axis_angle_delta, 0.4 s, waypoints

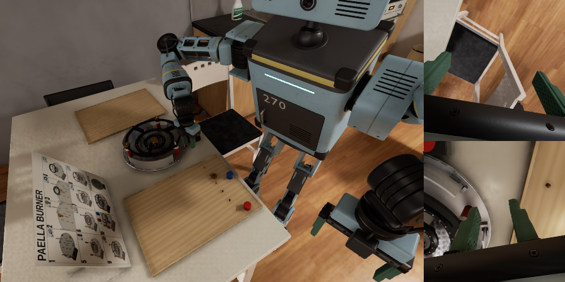R 315 -317 100, 0 -1 -100, -10 100 0, 39. L 466 336 354, 0 0 -100, 0 100 0, 110. Base. Camera 762 269 815, -51 -50 -70, -69 72 -1

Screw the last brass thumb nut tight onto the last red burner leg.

right position: 0.6 8.9 -2.3; rotation: 0.01 -0.01 1.00 37.6; gripper: 4.2
left position: 0.0 0.0 0.0
base: 0.0 0.0 0.0
